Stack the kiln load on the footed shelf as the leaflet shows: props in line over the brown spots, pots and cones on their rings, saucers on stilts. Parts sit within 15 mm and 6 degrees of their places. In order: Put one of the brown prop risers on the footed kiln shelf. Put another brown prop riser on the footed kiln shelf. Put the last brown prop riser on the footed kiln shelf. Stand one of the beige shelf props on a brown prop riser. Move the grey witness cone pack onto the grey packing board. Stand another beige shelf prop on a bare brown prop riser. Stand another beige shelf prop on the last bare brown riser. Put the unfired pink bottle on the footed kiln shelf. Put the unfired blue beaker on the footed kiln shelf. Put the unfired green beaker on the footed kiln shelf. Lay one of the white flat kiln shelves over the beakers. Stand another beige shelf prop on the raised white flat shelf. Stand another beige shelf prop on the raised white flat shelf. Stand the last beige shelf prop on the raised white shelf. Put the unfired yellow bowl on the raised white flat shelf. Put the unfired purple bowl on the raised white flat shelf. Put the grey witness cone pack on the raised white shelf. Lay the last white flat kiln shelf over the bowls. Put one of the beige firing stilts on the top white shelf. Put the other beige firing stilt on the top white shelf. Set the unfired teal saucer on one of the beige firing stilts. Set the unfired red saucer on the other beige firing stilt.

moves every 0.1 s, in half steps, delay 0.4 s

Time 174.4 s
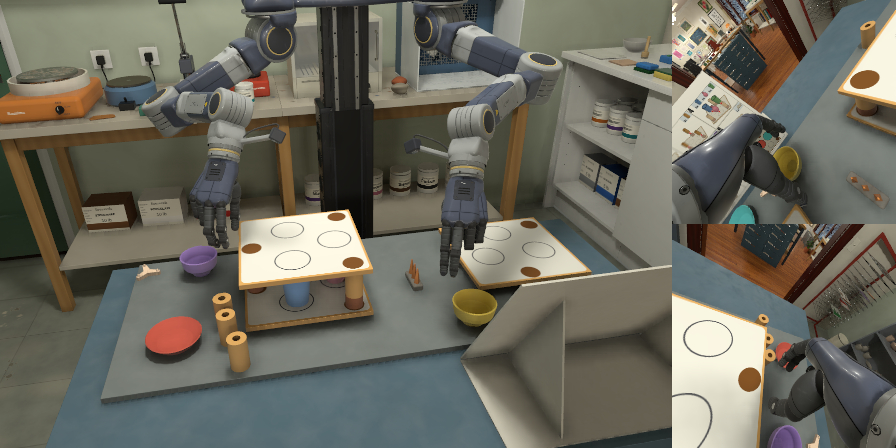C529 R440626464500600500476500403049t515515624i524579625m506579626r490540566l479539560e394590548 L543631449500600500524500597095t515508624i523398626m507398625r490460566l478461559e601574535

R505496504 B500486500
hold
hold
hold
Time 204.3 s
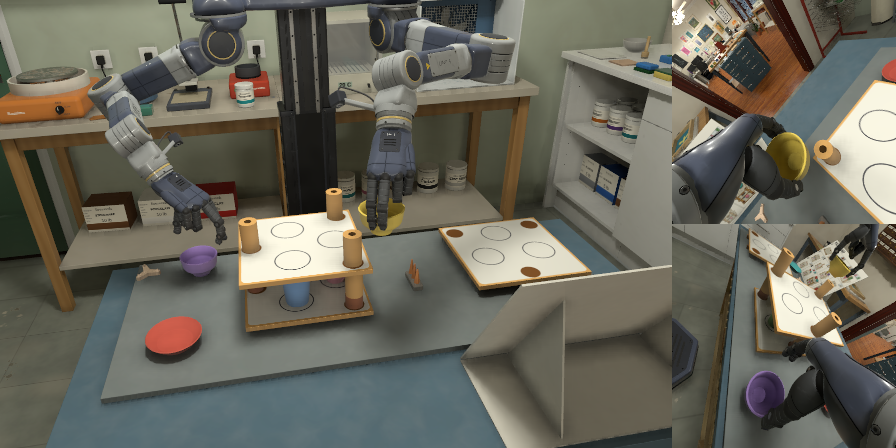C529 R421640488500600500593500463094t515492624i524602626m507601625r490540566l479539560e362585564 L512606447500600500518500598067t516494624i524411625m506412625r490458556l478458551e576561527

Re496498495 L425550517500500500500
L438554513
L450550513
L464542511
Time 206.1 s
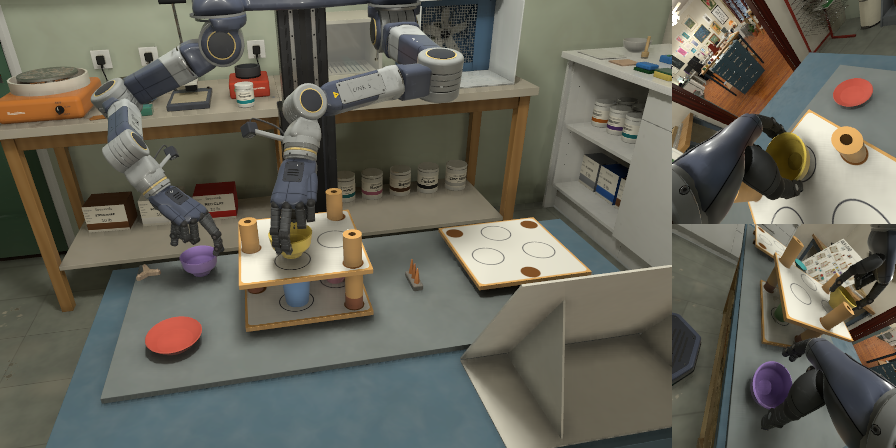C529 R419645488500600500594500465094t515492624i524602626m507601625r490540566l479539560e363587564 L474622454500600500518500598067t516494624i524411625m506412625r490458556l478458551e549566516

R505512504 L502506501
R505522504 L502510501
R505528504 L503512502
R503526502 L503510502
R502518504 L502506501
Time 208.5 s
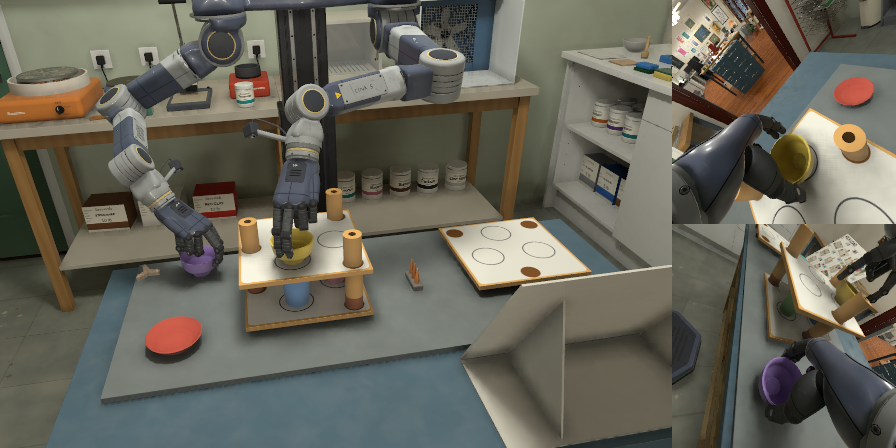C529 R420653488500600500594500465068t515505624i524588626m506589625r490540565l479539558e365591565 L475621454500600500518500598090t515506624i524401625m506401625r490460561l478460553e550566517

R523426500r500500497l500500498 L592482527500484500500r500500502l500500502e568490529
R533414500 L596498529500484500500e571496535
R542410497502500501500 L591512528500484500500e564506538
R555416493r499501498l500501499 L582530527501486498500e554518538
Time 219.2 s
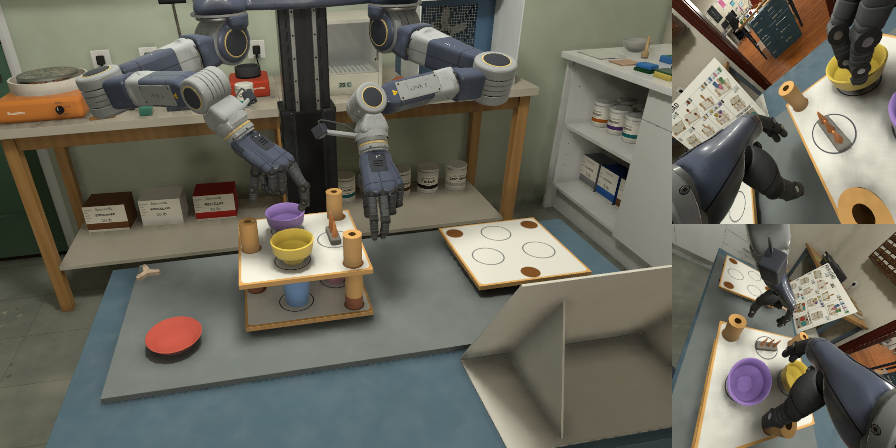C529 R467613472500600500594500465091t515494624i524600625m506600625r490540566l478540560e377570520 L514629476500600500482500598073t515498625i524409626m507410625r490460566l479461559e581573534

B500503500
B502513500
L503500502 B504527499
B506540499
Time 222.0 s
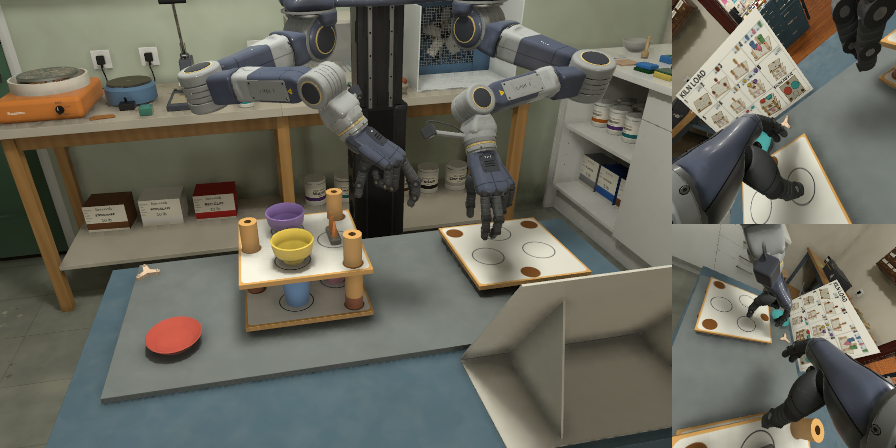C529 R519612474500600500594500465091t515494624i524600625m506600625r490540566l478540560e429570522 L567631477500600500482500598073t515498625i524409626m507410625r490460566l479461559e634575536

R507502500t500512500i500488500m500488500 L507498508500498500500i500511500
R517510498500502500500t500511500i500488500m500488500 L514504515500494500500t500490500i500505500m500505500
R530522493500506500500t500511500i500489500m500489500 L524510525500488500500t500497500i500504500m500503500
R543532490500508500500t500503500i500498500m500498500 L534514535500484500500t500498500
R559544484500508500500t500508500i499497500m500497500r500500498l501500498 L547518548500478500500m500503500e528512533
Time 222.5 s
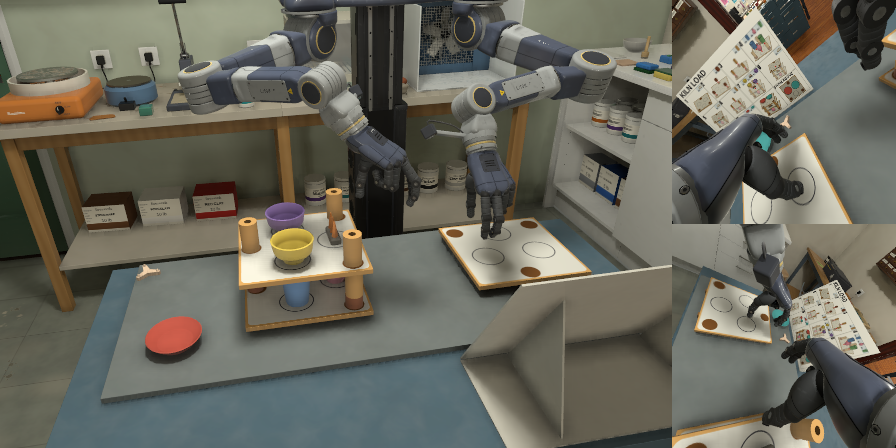C529 R519612474500600500594500465080t515499625i524594625m506595625r490540566l478540560e429570522 L567631478500600500482500598065t515494625i524413626m507414625r490460566l479461559e634575536

R570554480500510500500t500503500i500498500m500497500r500500501l501499500 L557522557500474500500t500493499i500504499m500504499r500500498l500500498
R576558479497512500500t500503500r500500501e563518459 L564524565500470500500t500499500i500500499m500499500r500499500l500501500
R578560479497512500500t500503500i500497500r500500501e568520463 L567526567500468500500i500499500m500498500r500500501l500500501
R581562478498512499500t500499500i500499500e579524464 L567528570500468500500r500500501l500500501
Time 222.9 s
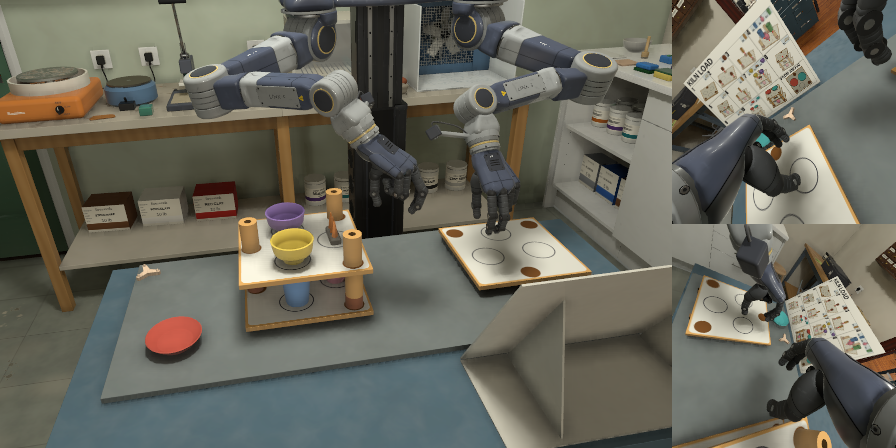C529 R525617472500600500592500462054t515512625i524581625m506581625r490540566l478540560e433571518 L572633482500600500474500597049t515486625i524421626m507422625r490460566l479461559e637577540

R581562478498514499500t500500499 L567528570500468500500
R577560477498514499500t500499500 L569526569501468498500e528510566
R571556478498512499500 L567526567501468498500e525506566
R560548483498510499500 L564526565501470498500e521504568
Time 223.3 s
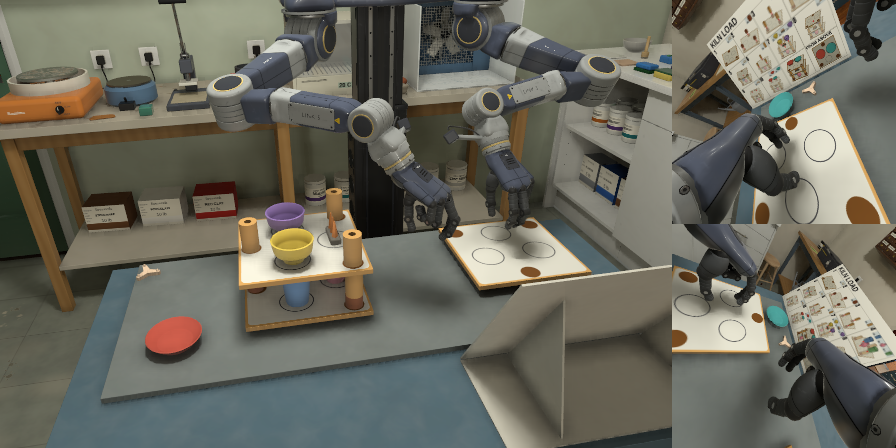C529 R541630467500600500589501454048t515515625i524578625m506579625r490540566l479539560e447576510 L585638496500600500453500588046t515483625i524423625m507422625r490460566l479461559e645581552

R548536486498508499500 L556524562500472500500e517502565
R533524490498506499500 L546520552500476500500e512500554
R519516494 L536514539501480498500e510498540
L524510528501486498500
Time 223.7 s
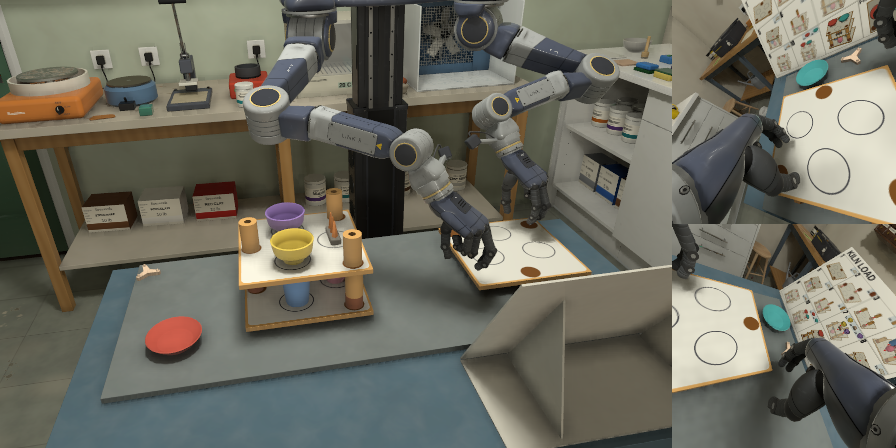C529 R559643462500600501584501446048t515515624i524578625m506578625r490540566l479539560e464581504 L600644511500600500433500574047t515484625i524422625m507422625r490460566l478461560e651584568

L514506518500492500500
L506502509
hold
L499498502501500498500
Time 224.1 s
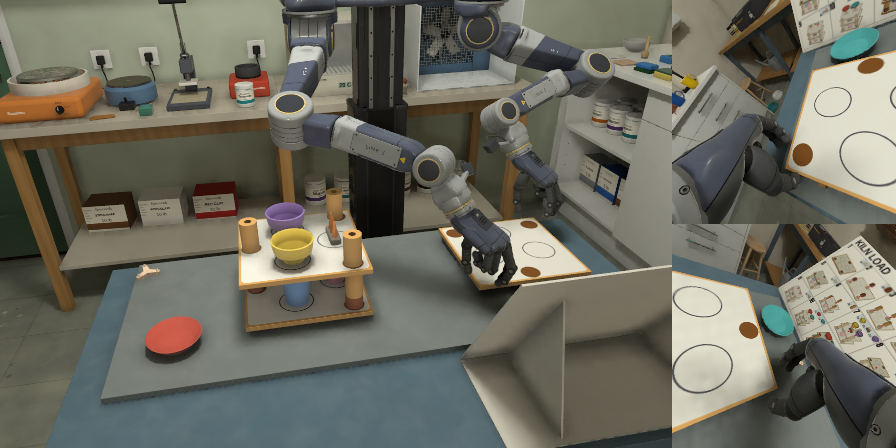C529 R567650459500600500582500443048t515515625i524578625m506578625r490540566l479539560e474584503 L611649522500600500420500561047t515484625i524422625m507422625r490460566l478461560e654584580

hold
hold
hold
hold
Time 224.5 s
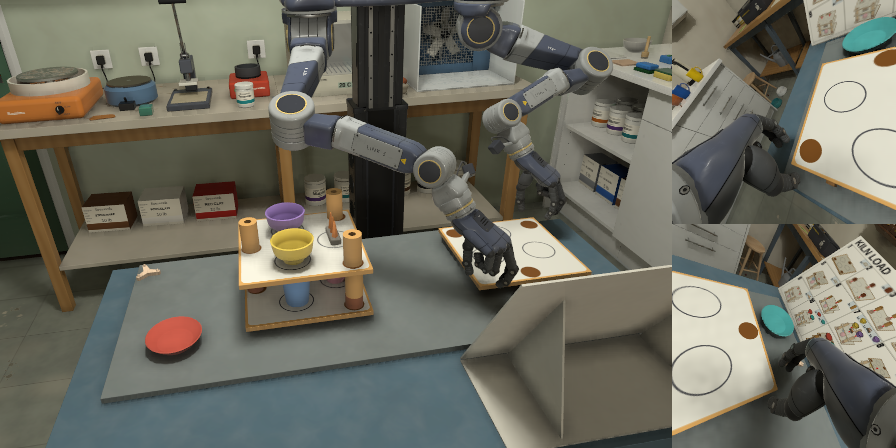C529 R567650459500600500582500443048t515515625i524578625m506578625r490540566l479539560e474584503 L613650524499600500418500558047t515484625i524422625m507422625r490460566l478461560e655583583

hold
R497498500
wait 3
R496514502500502500500t500503500i500498500m500499500 L497516500t500496500i500501500m500501500
R496530502t500508499i500496499m500496499r500501498l500501499 L497530500t500492499i500504500m500503500r500500498l501500499
R496530502500502500500t500503500i500498500m500498500r500501500l500501500 L497528500t500497500i500501500m500501500r500500499l501500500
R497520500t500508499i500496500m500496500r500500499l500500499 L497518500t500502500i500501500m500501500r500500501
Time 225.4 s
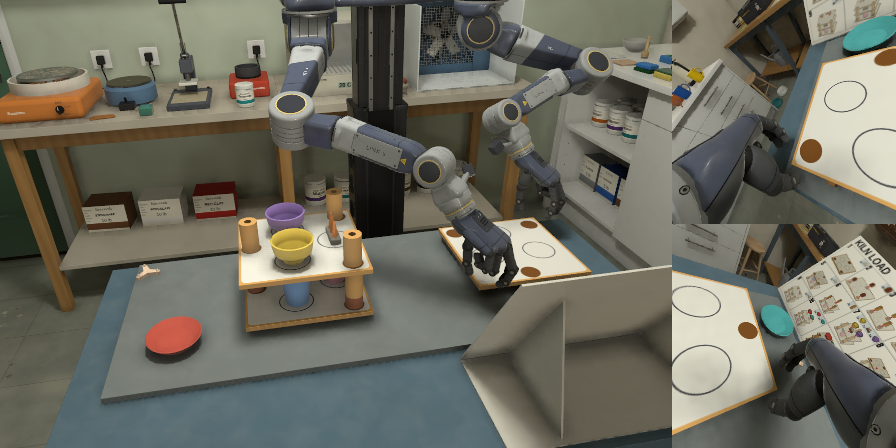C529 R567650459500600500582500443048t515515625i524578625m506578625r490540566l479539560e474584503 L613650524500600500418500558047t515484625i524422625m507422625r490460566l478461560e655583583

R498518503t500497500i500501500m500500501r500500501l500500501 L498518503r500500501l500500501
R500520507t500497500i500501500m500501500 L496520499t500502500
R511512518 L488512486
R520502530e511498498 L478504473
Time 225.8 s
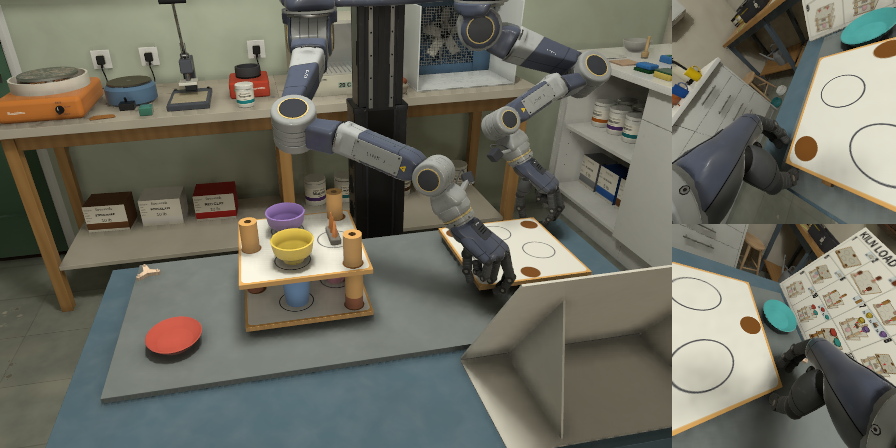C529 R566655459500600500581500442040t515520624i524575625m506576625r490541565l479539559e475586504 L613655524500600500418500558040t515479624i524424625m507424625r490460565l479461559e654585583

R522500534 L476500469
R524498535 L474496471
R520496533i501499500 L477496478t507496500i501501500
Rt508510500i502495500m500497500r500500499l500500499 L481494486t509491500i502504500m500503500r500500499l500500499
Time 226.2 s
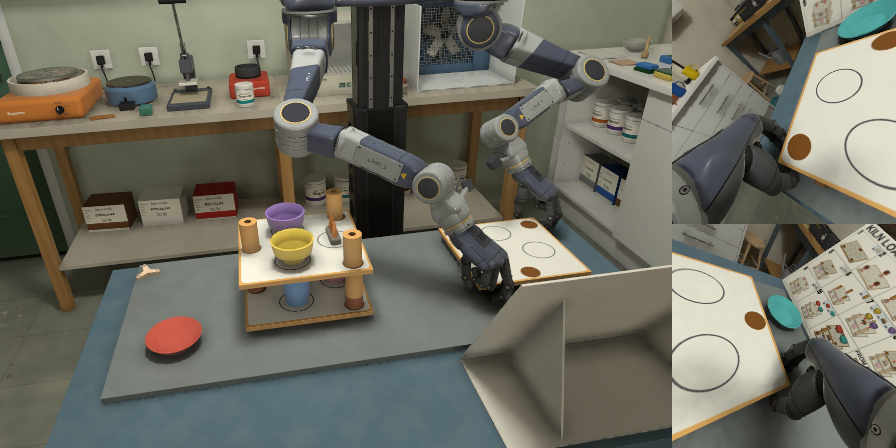C529 R567659460500600500581500441042t515518624i524576625m506576625r490540566l479539560e476588505 L612659523500600500418500558043t515482625i524424625m507424625r490460566l479461560e653588581

R516490525t510517499i502491499m500494499r500500497l500500497 L484490488t511483499i503508499m500506499r500500497l500500497
R515484524t511525497i502486499m500491498 L484482488t511475497i502513499m499509498l501500497e501494486
R505472524502498497500t512529495i502484498m500491497r500500497l501500497 L479470484496506502500t512473495i502515498m499509497r500500497
R494460525502502497500t512526496i502485498m500495498r500500497l501501498 L472460481496510502500t512477496i502514498m500504498r500500497l501499497
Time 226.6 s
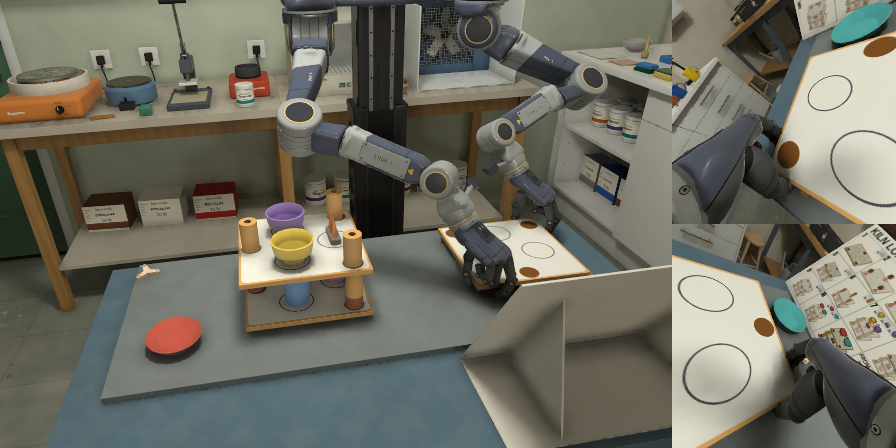C529 R569659463499600499580501440051t505513624i521581626m506576625r490540566l479539560e477588505 L610659519501600502418500557051t504488624i521420625m507424625r490460566l479461560e650591577

R475450526501506496500t511521497i502486499m500499500l501501498 L460452477496514502500t512482498i502513499m501500500
R458446526501510496500t511517498i502488499m500501500r499500497l500500498e446484502 L449446472498520503500t512486499i503511499m500498500r500500497l500500498
R441446526502514497500t511515499i502489499m500502500l500500498e438482506 L440442463498524503500t511489500i503510500m500498501r500500497l500500498
R431446526502516497500t511513499m500502500r500500497l500500498e429484515 L432442457496528502500t511490500i503510500m500497501l500500498
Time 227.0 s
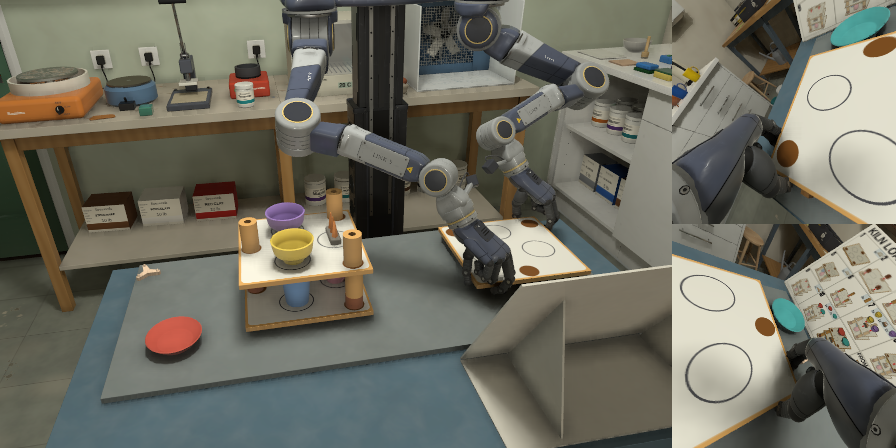C529 R568657463498600500579501439044t505516623i521582626m506569624r491540563l479539557e475587505 L609657518501600501418500557043t504483623i520418625m506432623r490460563l479461557e650590576

R425446527502518497500t511512499i503489499r500501497l500501498 L428444456498528503500t511491500i503509500r500499497l500499498
R425446527502518497500l500501498 L425444457498528503500t511491500e474486428
R425444527501518498500 L422444457498530503500l500499499e472480427
R428444526501520498500t512515499i503489500m500499500r500501499l500501499 L422444457498530503500t512489500i503510500r499499499l500499499
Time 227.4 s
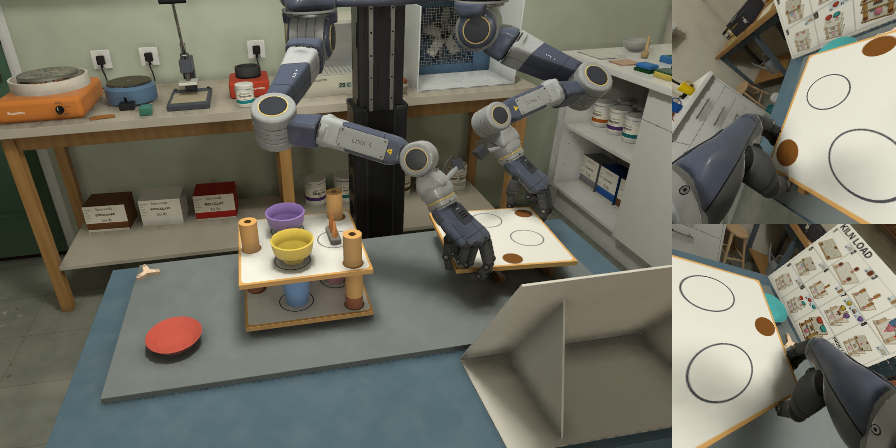C529 R556648463499600499572500431045t504517623i521584625m506570624r490540560l479540554e463584506 L602648514501600501424500566044t504483623i521417625m506430624r490460560l479460554e649589569

R431444526501520496500t512516499i503488500 L422444457498530503500t512488500
R431444526501518496500r500502499e444478535 L421444456498530503500i503511499m500501499r500498499
R432446527502518497500e450472533 L418444456498530503500t511487499
R435446527502518497500e452476537 L418444456498530503500m500501500
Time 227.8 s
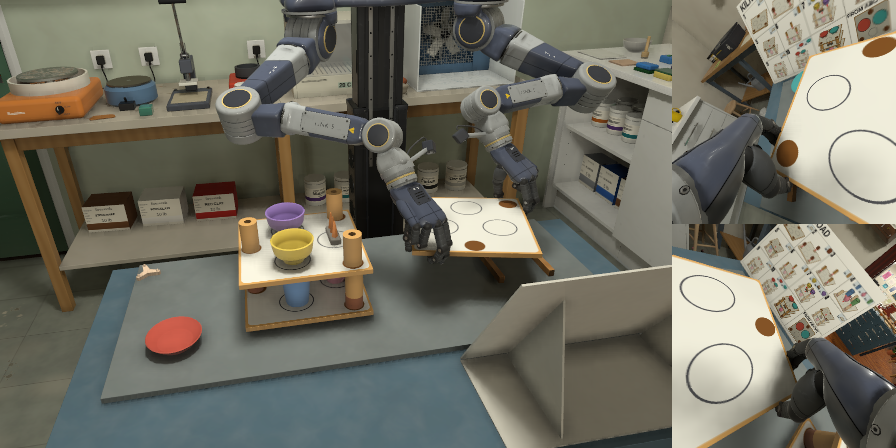C529 R535637464498600499559500419046t504516623i520583625m506571624r490541557l478541552e446582512 L590637506501600501438500578046t504484623i520417625m506428624r490459557l478459552e645586556

R436444525500518497500e456478539 L415444457498530503500
R436444525500520497500e461476538 L414444458496530505500
R441450526502520497500e463478540 L414448458496530505500
R444454525501520498500e470482537 L415452457498532503500t511488500i503510500m500499500
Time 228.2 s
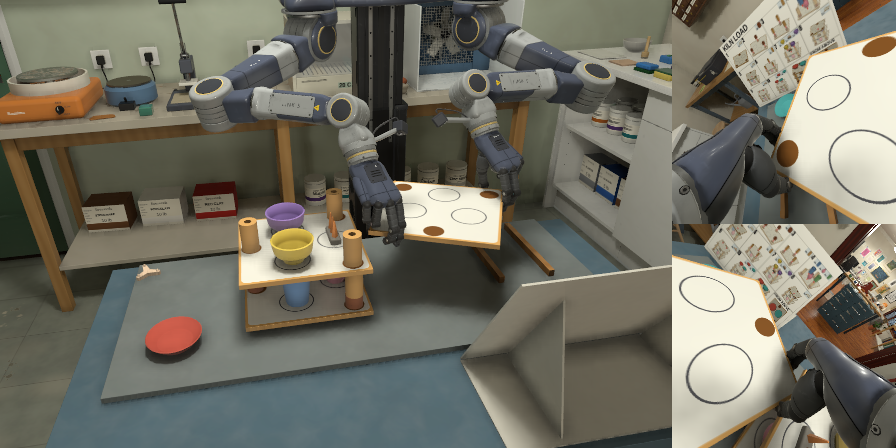C529 R515627466499600500542500409046t503516623i521583625m506571624r490543556l478542551e432578522 L577627497501600501453500588046t504484623i520417625m506429624r490457556l478459551e638582544

R447462528500522497500e473484540 L415460457498534503500
R450472530500522497500 L415468457498534503500t512489500i503509500
R454480531500524497500 L417476458499536504500
R458486529500526497500 L417484458498538506500e458484473
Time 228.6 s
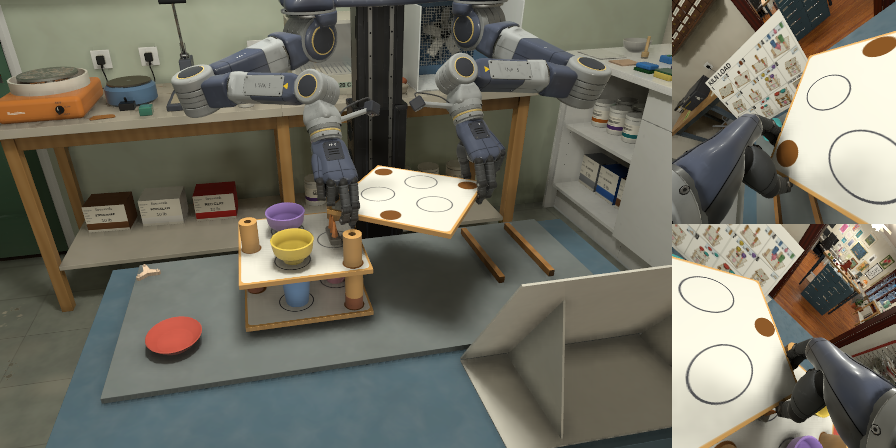C529 R496617469499600500525500403046t503516623i521583625m506571624r490543556l478542551e421573533 L562618487501600501470500595045t504484623i520417625m506429624r490457556l478459551e629576533

R463490530500526497500 L415488457496538505500i503510499e455484474
R466492529498526499500 L414490458498540503500e449486475
R466492529498528499500 L410488460499540504500
R467492528500528497500e493496522 L408488463499538504500
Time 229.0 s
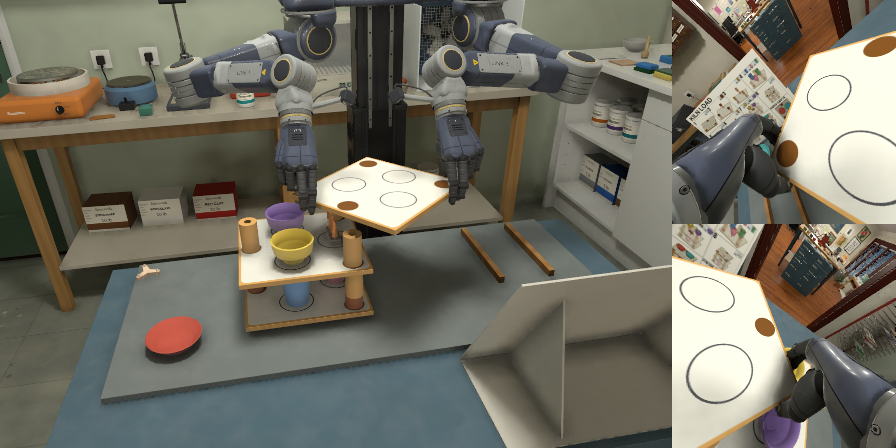C529 R480612473499600500503500400046t503516623i521584626m506571624r490543556l478542551e415571544 L549613477502600501491499600046t504484623i520417625m506429624r490457556l478459551e620572526

R466492525500526497500 L405488467498538503500
R468492523498526499500 L402488467496538505500
R472492521498528499500 L401488469498538506500
R476492519498526499500 L403488473499538504500e420486487
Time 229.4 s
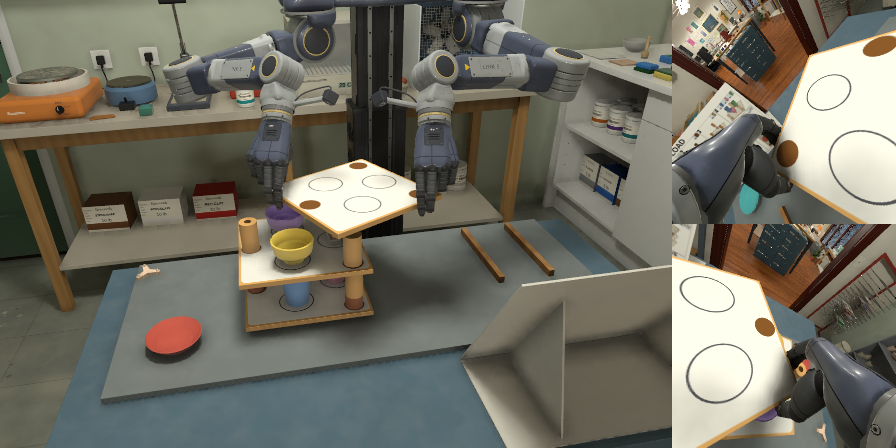C529 R467612478499600500479500402046t504516623i521584626m506571624r490543556l478542551e412572553 L535612465502600501516499599046t504484623i521418625m506429624r490457556l478459551e611569521

R482492514498522499500 L410488480499534504500
R487492510498518499500 L421486489498528506500
R495492506498512499500 L438486499498522506500t511490500i503509500m500499500
R506492502497506500500 L452486507498516503500
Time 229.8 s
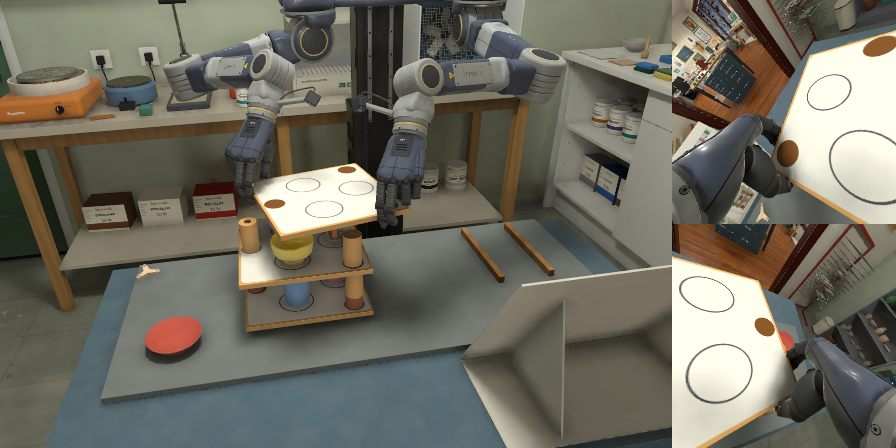C529 R456612483500600501456501410046t504516623i521583626m506570624r490543556l478542551e410573560 L519613454502600501539499592046t504484624i521418625m506428624r490457556l478459551e597569517

R513490500e500492487 L465486514
Re498492489 Lt510488499m500501500
Lt510487499i502510500
hold
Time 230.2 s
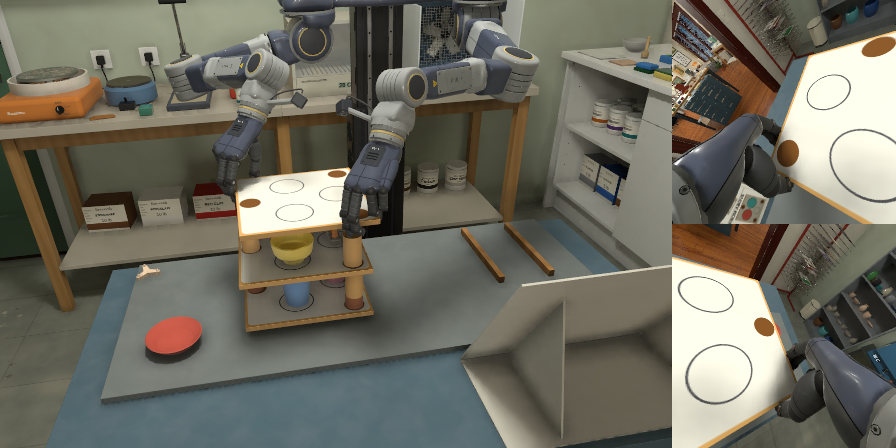C529 R449612486500600501442501419046t504516623i521583626m506570624r490543556l478542551e410573563 L507613448501600501554499584046t505485624i521418625m506428624r490457556l478459551e585567516

R516492495t511514499i502489499 Lt511485499i502511500m500501500
R515496496 L476492519i502511499
R517500498 L474496521m500501500
R516508499 L474502521
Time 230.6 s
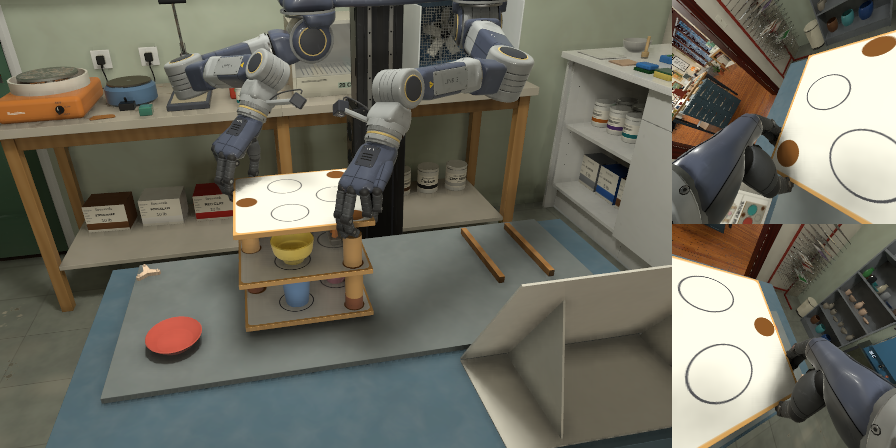C529 R449612487499600501440500420046t504516623i521583626m506570624r490543556l478542551e410573563 L505612447501600500556499583046t505484624i521417625m506429624r490457556l478459551e583567516

R516514499497496498500 L474508521t511487499
R517518498 L474514521500508503500i502510499m500499500
R515518496 L477514520t511489499
R516514495 L477510520i503509499
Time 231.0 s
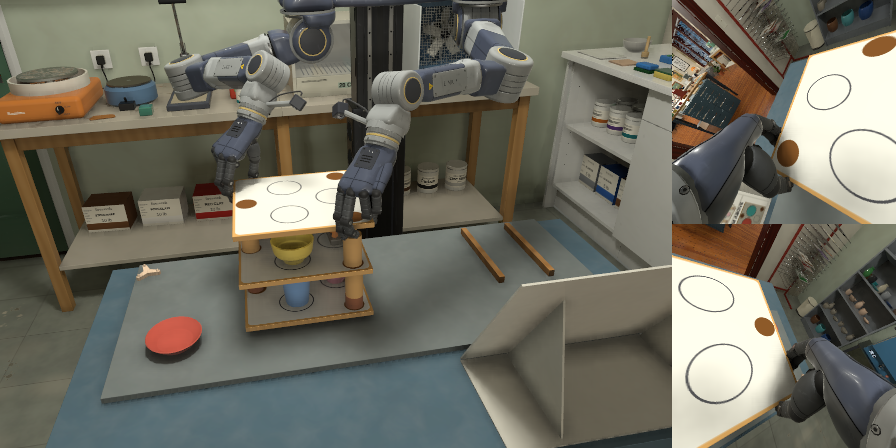C529 R449613487499600501440500420046t504516623i521583625m506570624r490543556l478542551e410573563 L505614447501600500556499583045t505484624i521418625m506430624r490457556l478459551e582567516

R518508496 L478504519499504504500i503509500
R518502496 L478498519t510487499i503510500
L478494519t510486500m500501500
R516498495 Lt510485499i502511499
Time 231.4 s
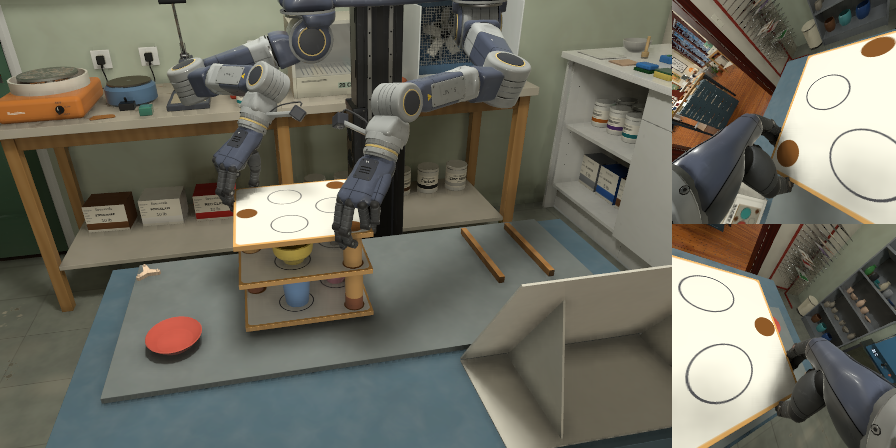C529 R448619487499600501440500420046t504516623i521583625m506570624r490543556l478542551e410576565 L504619447502600500557499582046t505485623i520418625m506429624r490457556l478459551e582570516

Lt510485499i502512499
hold
R516498495498496499500 Lt511486499i502511500
Lt511487499i502510500
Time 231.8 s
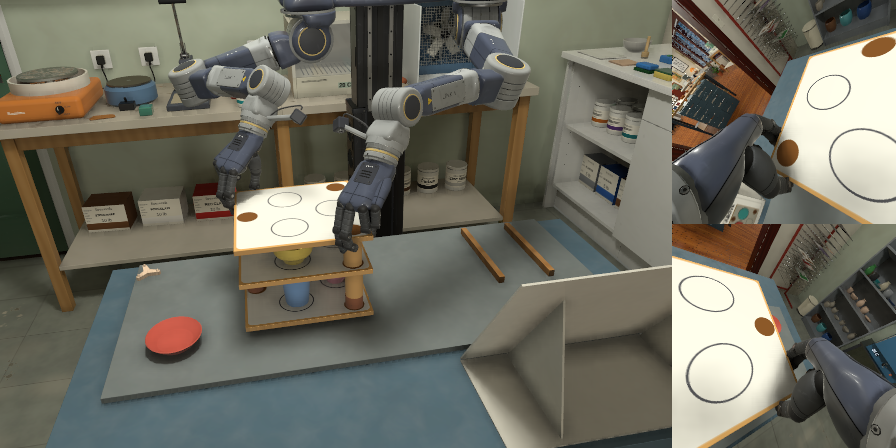C529 R448620487499600501440500420045t504517623i521584625m506570624r490543556l478542551e411577566 L504620447501600500557500582045t505484623i521417625m506429624r490457556l478459551e582571517

Rt509510500i501491500 L478494519t508490500i501508500
R514498498t503503500i501497500e499494492 L481494516t503497500i501503500
R511498498t500499500i500501500m500501500 L485494514t500501500i501500500m500499500
R507498500t501498500i501502500m500502500 L490494510t501502500i501498500m500497500
R504498505t501497500i501503500m500504500 L496496505t502503500i501497500m500496500
R497496510t502496500i501503500m500505500 L504496501t502503500i501497500m500495500
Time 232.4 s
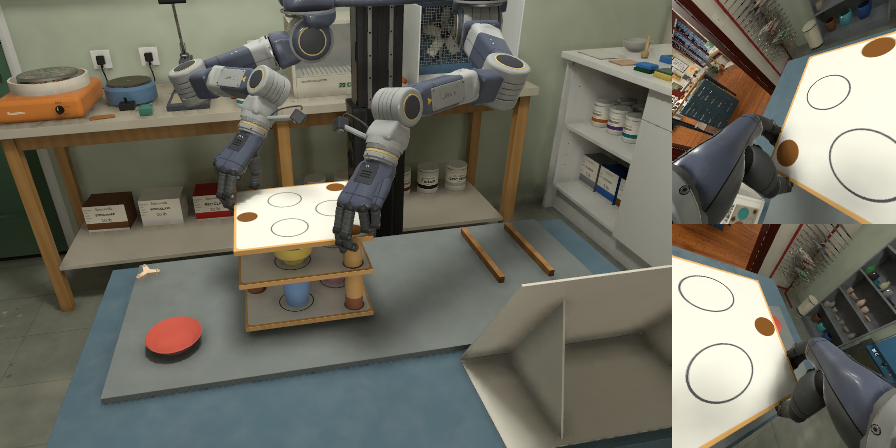C529 R448620487499600501439500420045t504517623i521584625m506570624r490543556l478542551e411577565 L504620447501600500557500582045t505484623i520417625m506430624r490457556l478459551e581571517

R492496511t507488501i502509500m500516501r500498504l501498502 L511496498t508511501i502489500m500484501r500502504l500500503
R485496514t509490501i503510500m500515501r500499504l500499502 L519496492t510511501i503489500r500501504l500501503
R482498517t508494501i502504500r500498507l500498505 L522496487t509506501i503495500m500489501r500502507l501502506e504492498
R482498517t505499500i501497500m500504500 L522496487i502503500
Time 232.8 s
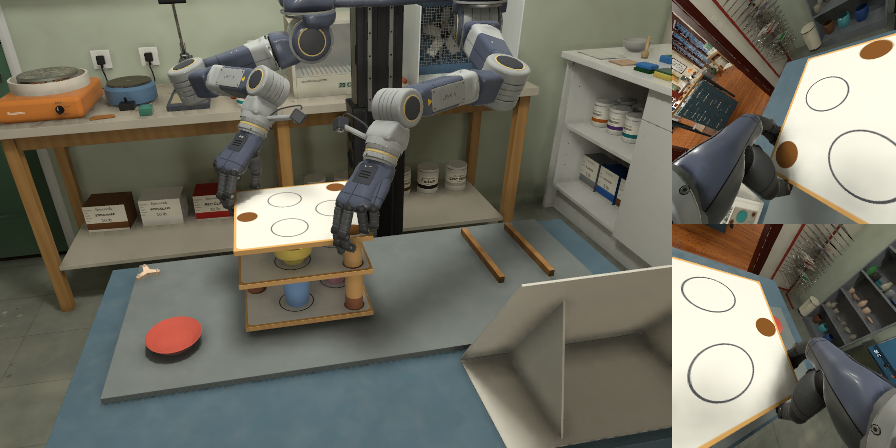C529 R449620487500600500440500420051t503514623i520587625m506572624r490543556l478542551e410577566 L504620447500600500558500582052t502487623i520414625m506427624r490457556l478459551e581571517

R485498514t503500500i501494500r500500503 L517496490i501507500r500501505l500500503
R493498510i501495500m500501500r500500502l500500502 L510500497t501499500i500505500r500500502l500500502
Rr500500502 Lr500500502
R500498503i500499500l501500502 L503498502
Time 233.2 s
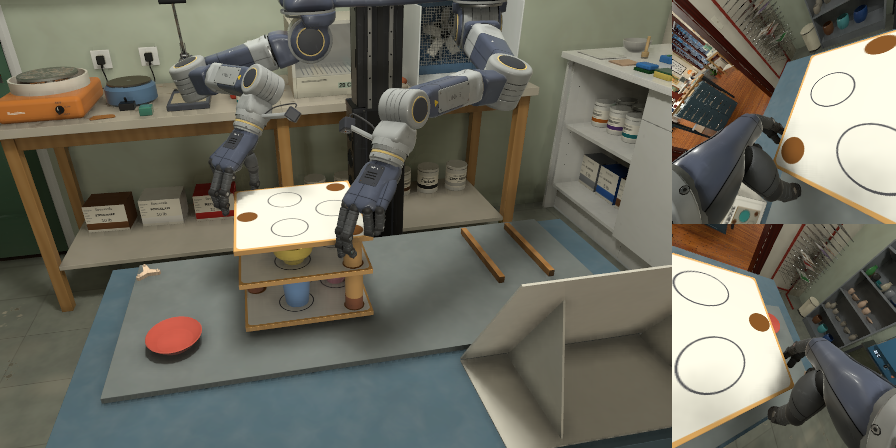C529 R445620490500600500441500419074t511504624i523597625m506588625r490541560l478540554e410576572 L507620445500600500558500581075t512498624i523403625m506412625r490459561l478460555e583571517

Rr500500502 Ll500501501
hold
Rl500500501
R503498502 L505498504
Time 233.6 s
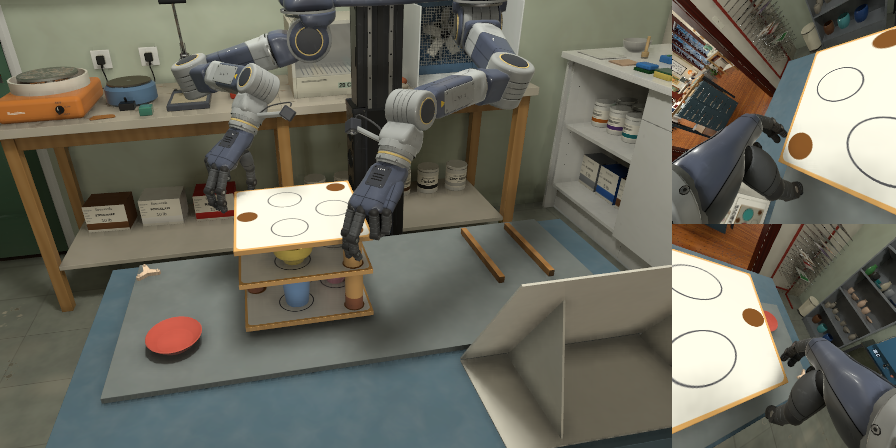C529 R443620492500600500441500419071t514504624i524590625m506590625r490541565l478539558e410576575 L509620443500600500559500581071t514496624i524410625m506411626r490460565l479461559e584570517

R506500502 L505496504
hold
R503498502
hold
hold
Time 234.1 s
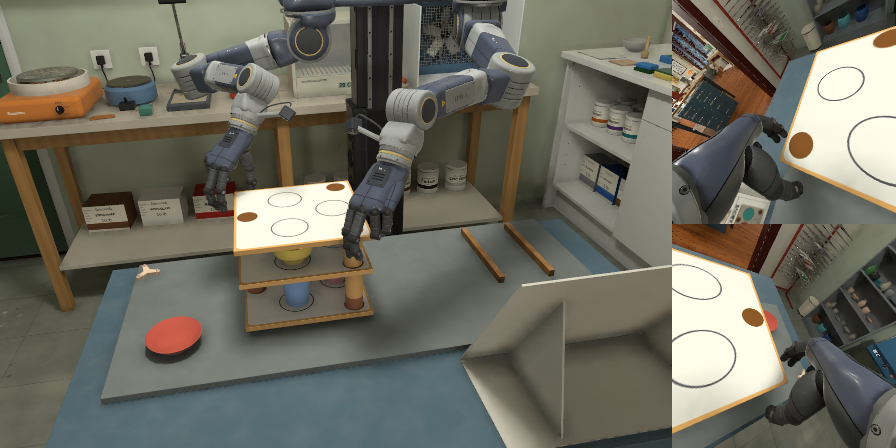C529 R443620492500600500441500419071t514504624i524590625m506590625r490541566l479539559e410576575 L509620443500600500558500581071t514496624i524410626m506411626r490460566l478461560e584570517

R500492503 L502492504
R500484503 L502484504
R503474502 L505474504
R506464499500498500500 L508466503500498500500
R511460488500492500500e495474474 L520464507500494500500
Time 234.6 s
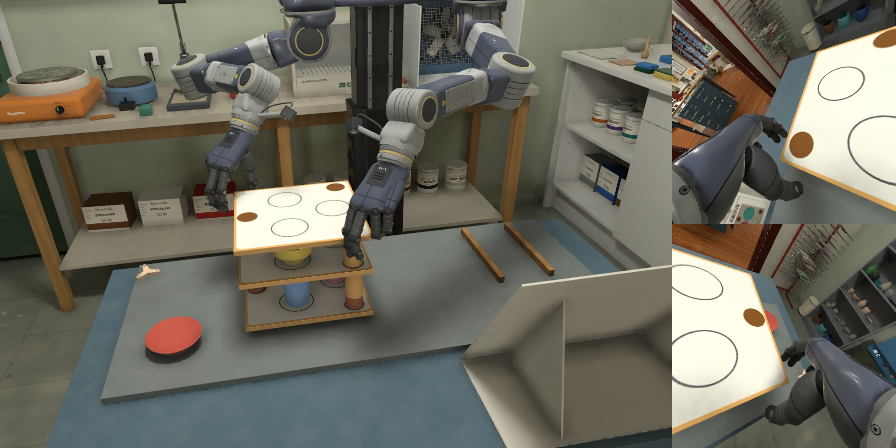C529 R444620492500600500441500419071t514504624i524590625m506590625r490541566l479539559e410576575 L509620444500600500558500581071t514496624i524410626m506411626r490460566l478461560e584570517

R517460478500488500500 L534466511500488500500
R526466462500482500500 L554478515500482500500
R534476451500476500500 L570490517500478500500e564496505
R541486441500472500500 L586504522500472500500e574500511
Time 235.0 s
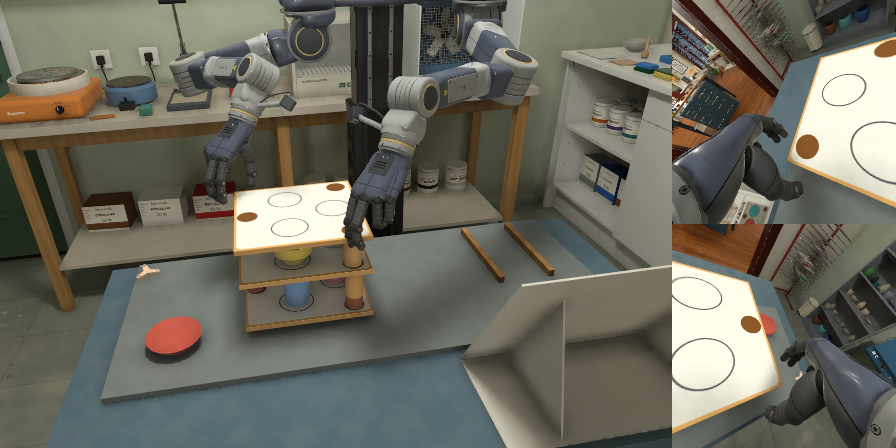C529 R444614491500600500442500418071t514504624i524590625m506590625r490541566l479539559e409574574 L510614444500600500557500582071t514496624i524410626m506411626r490460566l478461560e585568516

R542494437498470499500 L598512526501466498500e578510519
R536498445497472500500 L601518528503466500500e576516525
R530498457499478502500 L602518527502466501500e574514528
R522498471500484500500 L602518527500464500500
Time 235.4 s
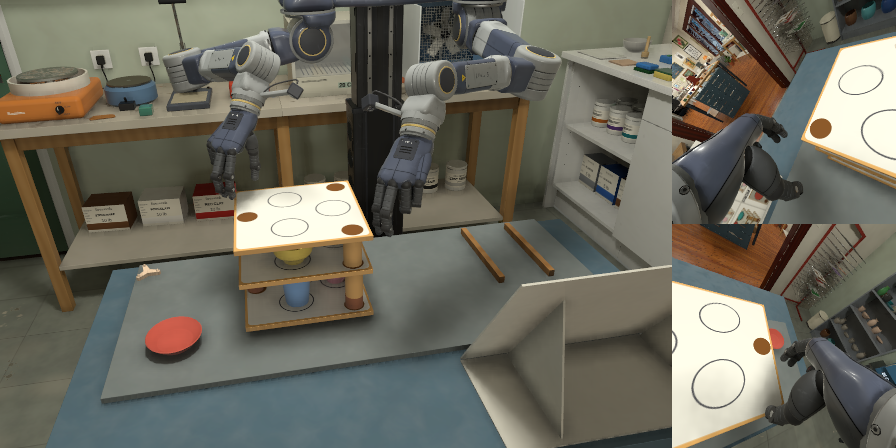C529 R450608481500600501455501411071t514504624i524590625m506590625r490541566l479539559e409569564 L523610447500600499545501589071t514496624i524410626m506411626r490460566l478461560e596567517

R514498481498490499500 L602518527501464498500
L600518527501466498500
R503498500 L594518525501468498500e551512535
L579514521500474500500e542506531
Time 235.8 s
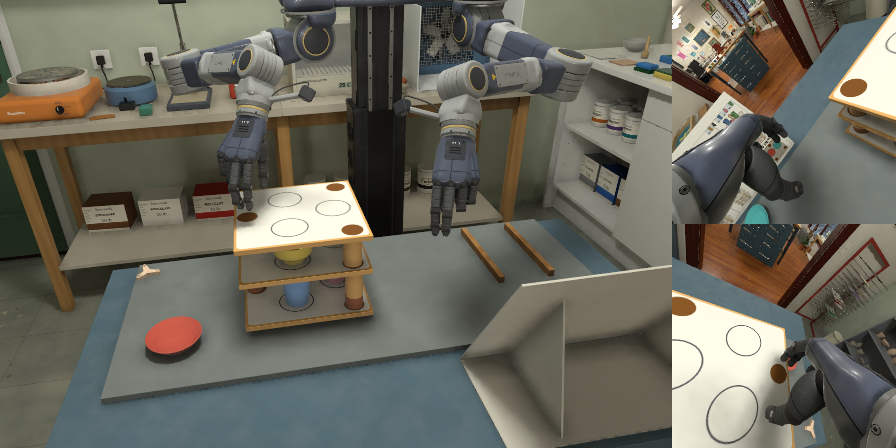C529 R458608470500600501473501404071t514504624i524590625m506590625r490541566l479539559e411568553 L545614452499600499519501598071t514496624i524410626m506411626r490460566l478461560e614570522

L562510517500480500500e531508526
L546508512501486498500e520506517
L528504509501490498500
R500498503 L514502505
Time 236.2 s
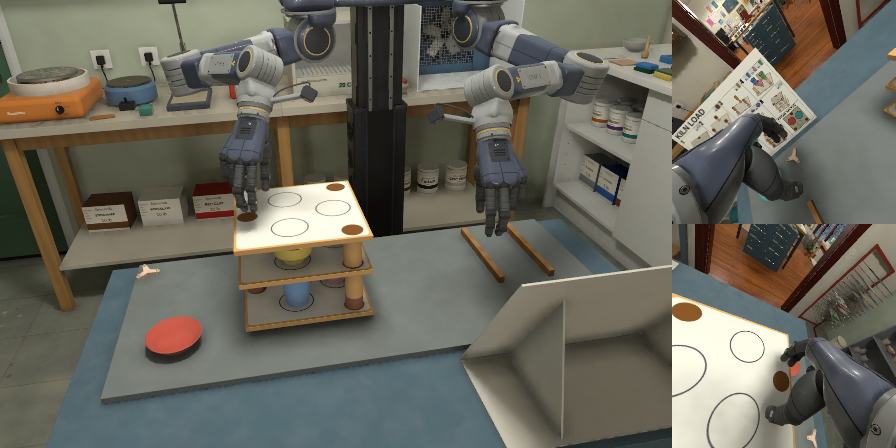C529 R459607468500600500476500403071t514504624i524590625m506590625r490541566l479539559e411568551 L566618457500600499494501600071t514496624i524410626m506411626r490460566l478461560e627574530

hold
hold
hold
hold
